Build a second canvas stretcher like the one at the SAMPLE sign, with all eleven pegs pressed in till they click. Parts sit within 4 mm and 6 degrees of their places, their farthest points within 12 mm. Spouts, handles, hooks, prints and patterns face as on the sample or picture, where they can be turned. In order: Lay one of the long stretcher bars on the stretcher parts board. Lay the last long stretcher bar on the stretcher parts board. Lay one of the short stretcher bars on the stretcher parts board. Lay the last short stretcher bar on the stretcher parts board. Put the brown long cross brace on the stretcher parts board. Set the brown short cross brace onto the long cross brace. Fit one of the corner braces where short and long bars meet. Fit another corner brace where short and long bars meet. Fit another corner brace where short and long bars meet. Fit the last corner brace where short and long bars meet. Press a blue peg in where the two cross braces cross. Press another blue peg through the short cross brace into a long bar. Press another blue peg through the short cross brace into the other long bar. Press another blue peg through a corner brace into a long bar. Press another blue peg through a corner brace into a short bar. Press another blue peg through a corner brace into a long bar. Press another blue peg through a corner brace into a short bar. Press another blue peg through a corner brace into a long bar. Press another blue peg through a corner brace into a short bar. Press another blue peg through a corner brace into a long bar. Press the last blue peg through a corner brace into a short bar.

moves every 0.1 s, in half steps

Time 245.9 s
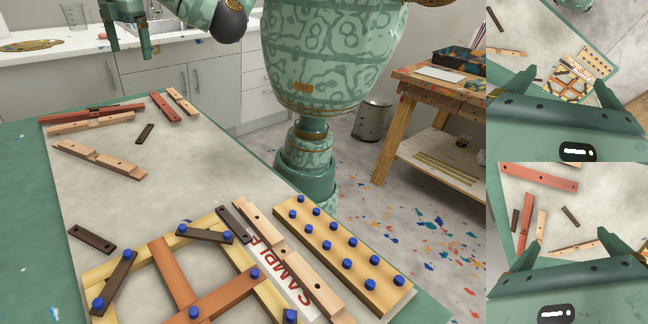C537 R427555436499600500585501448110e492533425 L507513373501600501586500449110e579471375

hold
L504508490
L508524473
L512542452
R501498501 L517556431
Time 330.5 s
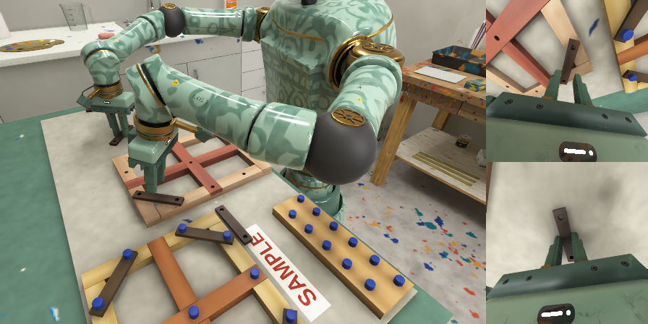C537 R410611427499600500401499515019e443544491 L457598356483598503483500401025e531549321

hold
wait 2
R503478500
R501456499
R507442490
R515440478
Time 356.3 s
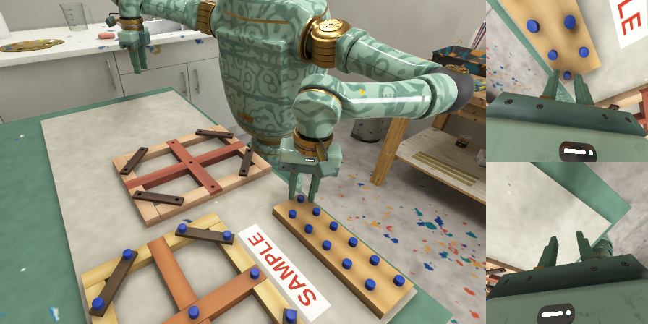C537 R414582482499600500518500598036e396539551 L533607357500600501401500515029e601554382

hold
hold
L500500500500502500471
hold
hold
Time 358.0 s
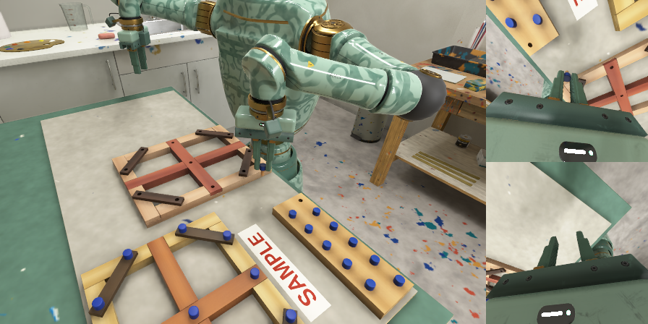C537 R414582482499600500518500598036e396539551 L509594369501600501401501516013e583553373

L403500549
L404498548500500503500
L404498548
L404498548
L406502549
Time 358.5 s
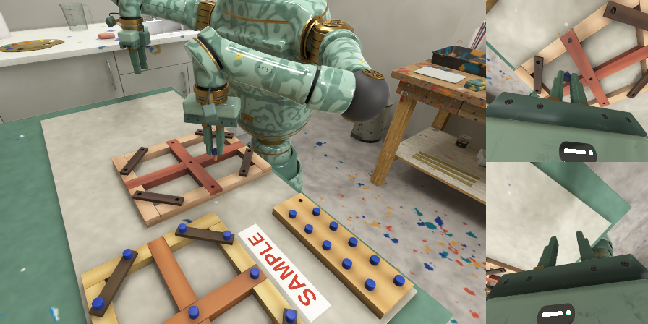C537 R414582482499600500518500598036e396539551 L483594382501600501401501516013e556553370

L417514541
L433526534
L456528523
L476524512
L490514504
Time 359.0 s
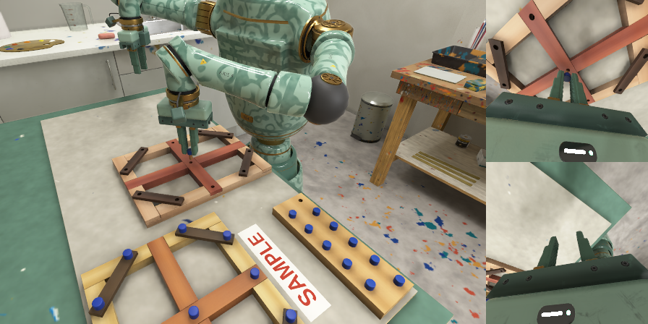C537 R414582482499600500517500598036e396539551 L469601389500600501401500516013e539556373

hold
L500500500
hold
hold
hold
L501498501
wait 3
L501504501
L500508503
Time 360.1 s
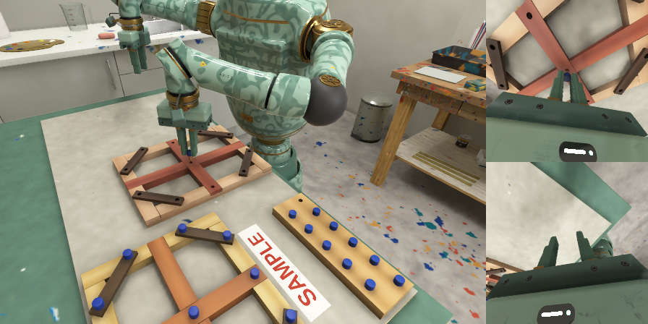C537 R414582482499600500518500598036e396539551 L469601389500600501401500516013e539557373

L500510503
L501510501
L501510501
L501510501
L501510501
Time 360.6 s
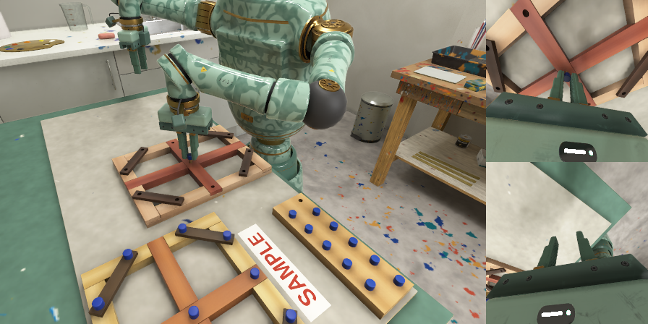C537 R414582482499600500518500598036e396539551 L469604390500600500401500516013e539559373

L501510501
L501512501
L501514501
L501514501
L501516501
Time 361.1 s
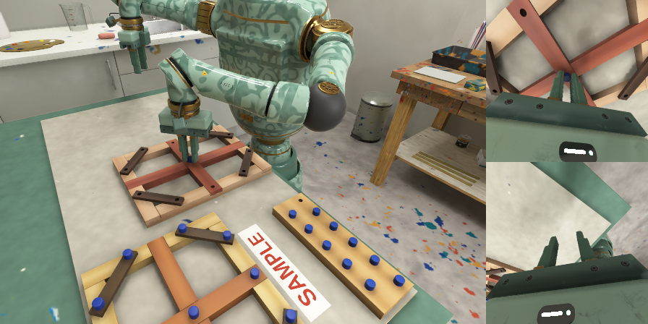C537 R414582482499600500518500598036e396539551 L469606390500600500401500516014e539560373

L501518501
L501520501
hold
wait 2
L501506501
L501500501501500499516
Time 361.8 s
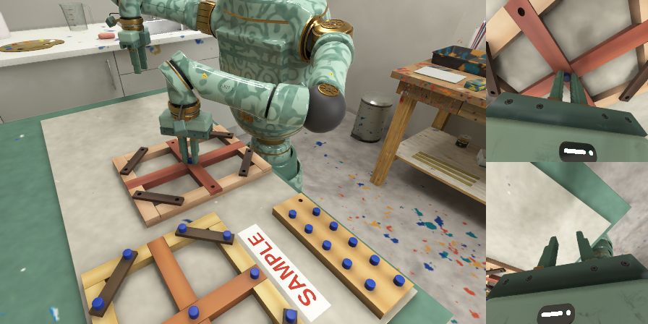C537 R414582482499600500518500598036e396539551 L469607390500600500401500516014e539561373

hold
R500498500
hold
hold
hold
L501478501e499494499
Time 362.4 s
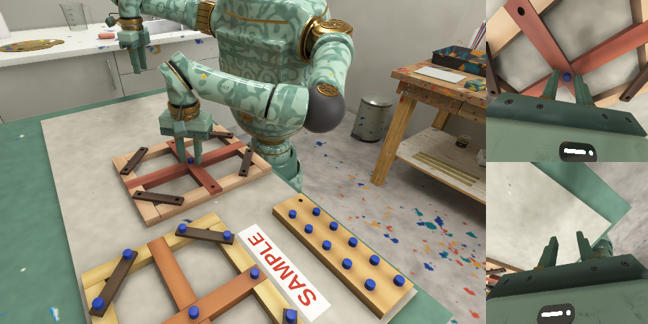C537 R414582482499600500518500598036e396539551 L469608390500600501401500516030e539561373

L506460497
L524456482
L550462466
L569478450
L576492444
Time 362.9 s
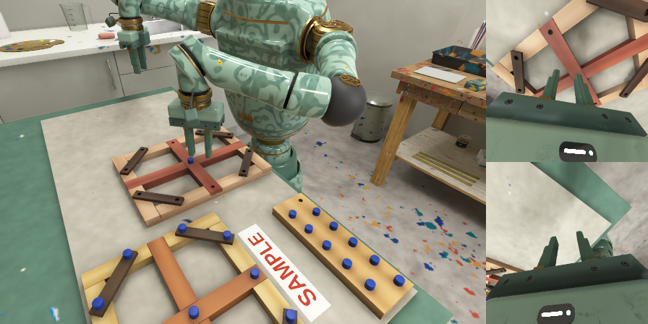C537 R414582482499600500517500598036e396539551 L478598383500600501401500516030e549556370

L579500444
L580500442
L580500442
L580500442
L582500441
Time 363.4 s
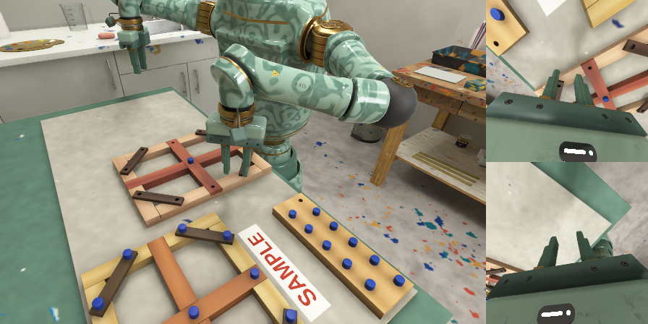C537 R414582482499600500518500598036e396539551 L500598366500600501401500516030e572556371

L580498442499500499500
L579500444
L576504444
L568510449
L555516459
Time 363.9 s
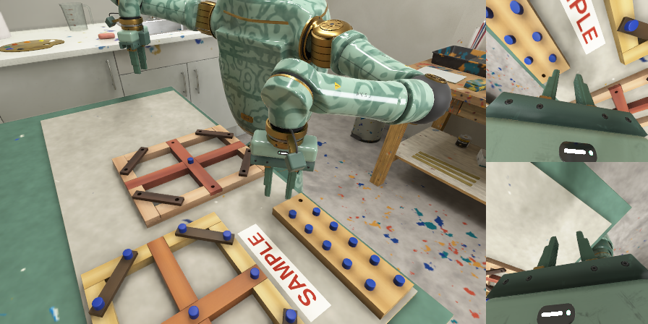C537 R414582482499600500518500598036e396539551 L521599350500600501401500516030e588556375

L539516471
L526514484
L511508492
hold
hold
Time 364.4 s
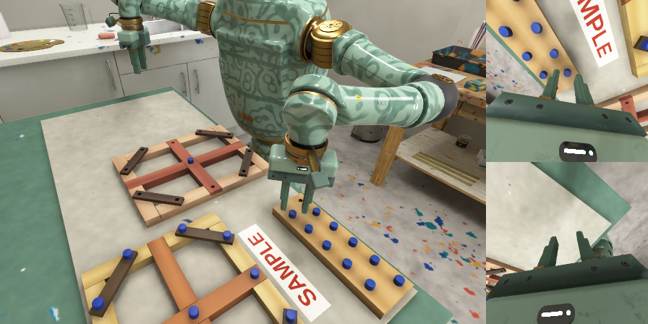C537 R414582482499600500518500598036e396539551 L527603346500600501401500516030e592557377

L501498501
hold
hold
hold
L500510500
L500520500
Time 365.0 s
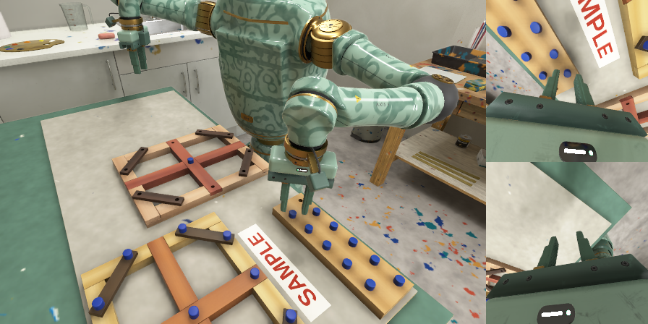C537 R414582482499600500518500598036e396539551 L527604346500600501401500516030e592557377

L500522500
L500518503
hold
L501502501
hold
L500500500500500500470
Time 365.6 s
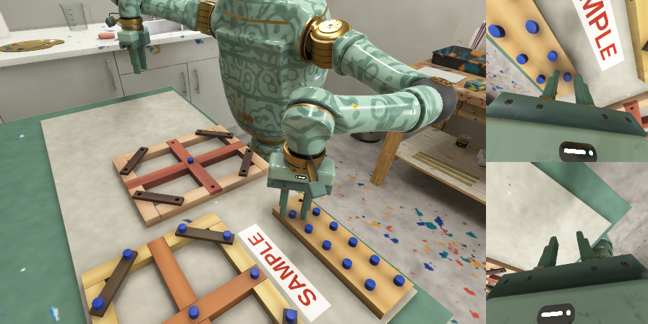C537 R414582482499600500518500598036e396539551 L527607346500600501401500516030e592558377

hold
hold
hold
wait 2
L501482501
L501462501
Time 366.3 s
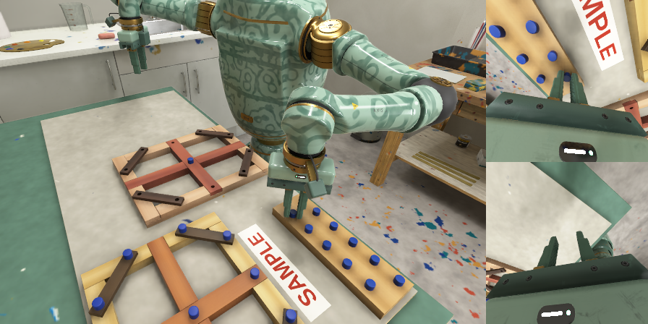C537 R414582482499600500518500598036e396539551 L527606346500600501401500516014e592558377

L499446504
L490442510
L467460529
L444480551
L428492564
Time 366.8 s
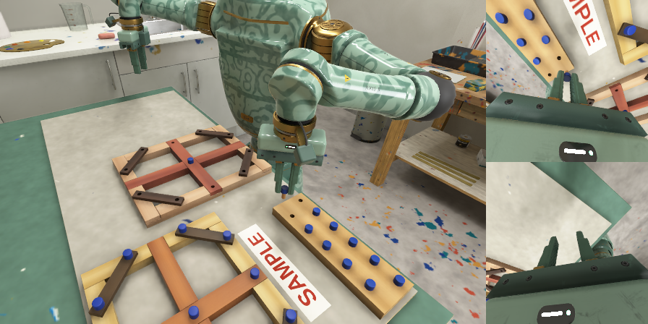C537 R414582482499600500518500598036e396539551 L520595352500600500401500516014e587555375

L424498568
L425500569
L426500568
L425500566
L425498566
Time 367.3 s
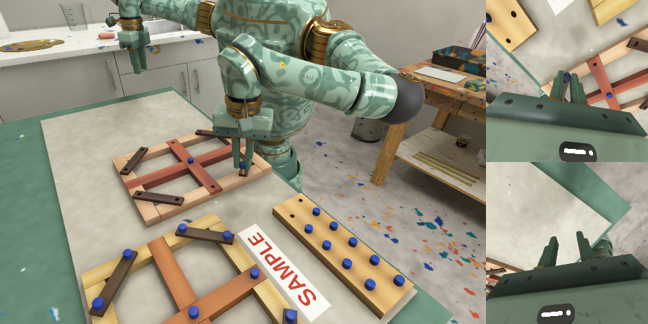C537 R414582482499600500518500598036e396539551 L499595371501600500401501516014e570554370

L424498568501500501500
L424500568
L424500568
L424498568
L425498569
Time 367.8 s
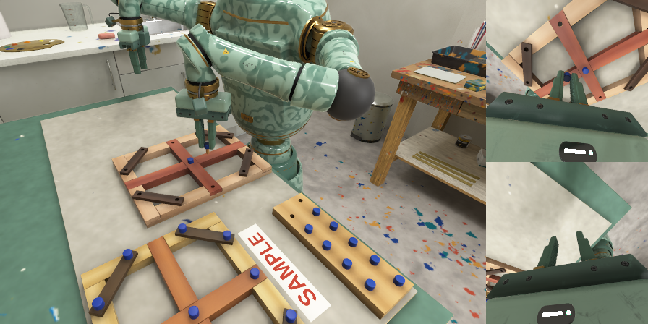C537 R414582482499600500518500598036e396539551 L478595390501600501401501516014e547552371

L425498566e413502519
L425500566
L425504566
L435512557500500503500
L450522546
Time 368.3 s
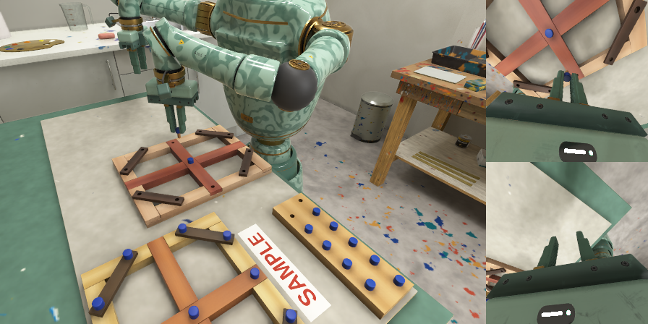C537 R414582482499600500517500598036e396539551 L458596408501600501401501516014e524552378

L468526528
L481522515
L491512508
hold
hold
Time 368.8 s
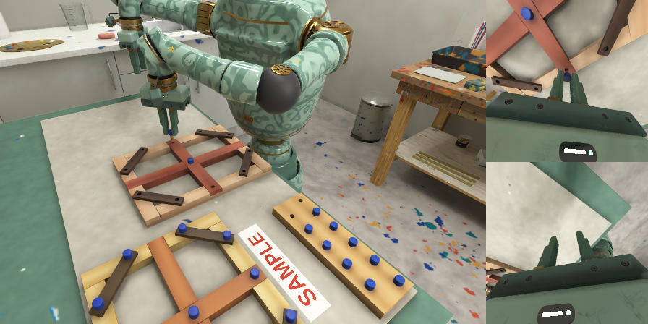C537 R414582482499600500518500598036e396539551 L453601412500600501401500516014e518555381

hold
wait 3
L501502501
L503506500
L503510500
L501510499
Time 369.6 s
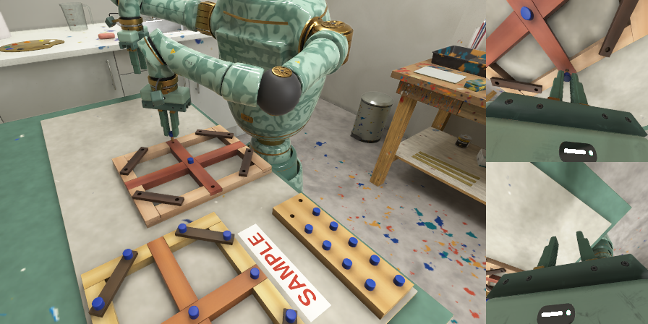C537 R414582482499600500518500598036e396539551 L453602412500600501401500516014e519556381

L500510500
L501510501
L501510501
L500510500
L500512500
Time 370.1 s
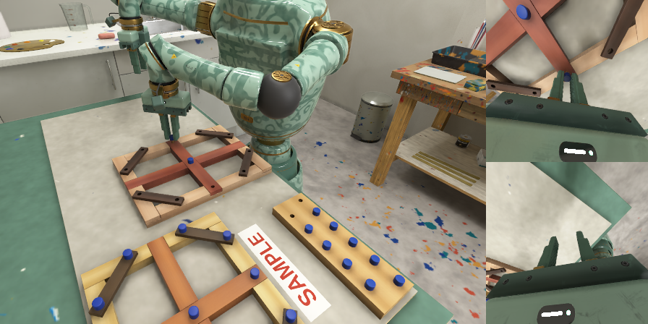C537 R414582482499600500518500598036e396539551 L453605412500600501401500516014e519558381

L501514499
L501514499
L501514499
L500516500
L501520499
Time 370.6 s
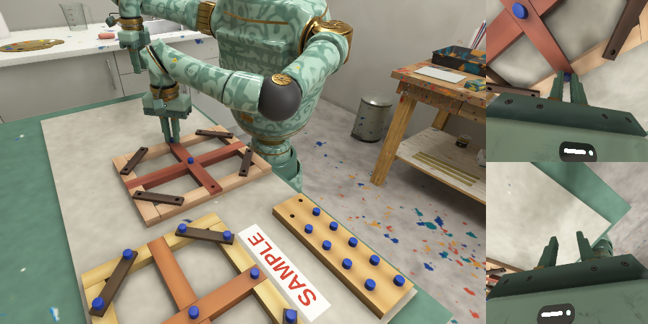C537 R414582482499600500518500598036e396539551 L453607412500600501401500516014e519560381

L501518499
hold
hold
L501506499
L501500499500500500516
hold
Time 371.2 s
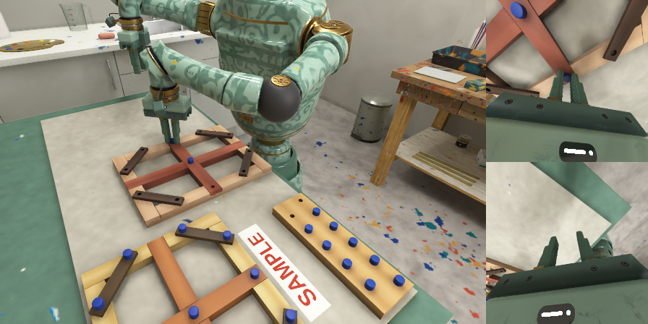C537 R414582482499600500518500598036e396539551 L453608412500600501401500516027e519560381

L501498501
hold
hold
hold
L501478501
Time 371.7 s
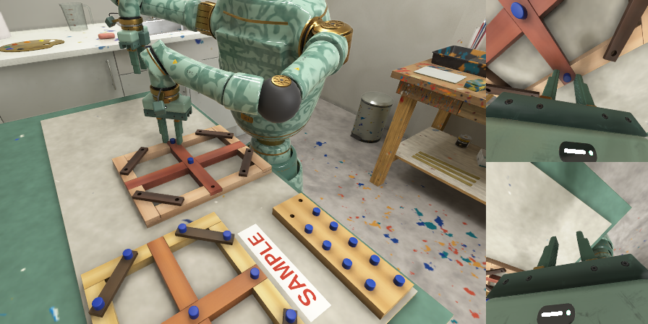C537 R414582482499600500518500598036e396539551 L453607412500600501401500516030e519560381

L506458497
L526454478e524474485
L549464456
L566480439
L575492434
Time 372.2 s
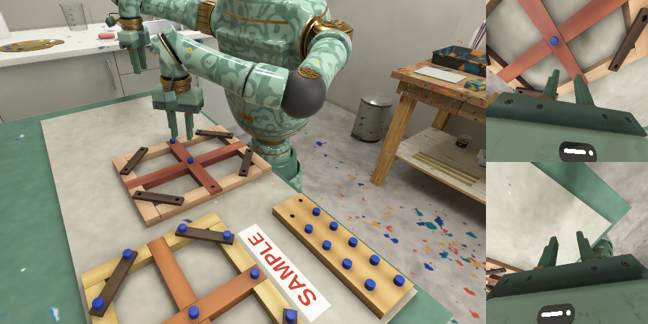C537 R414582482499600500518500598036e396539551 L464598402499600501401499516030e530555376

L576498432500500497500
L578500431
L576500432
L576500432e584512489
L575500431
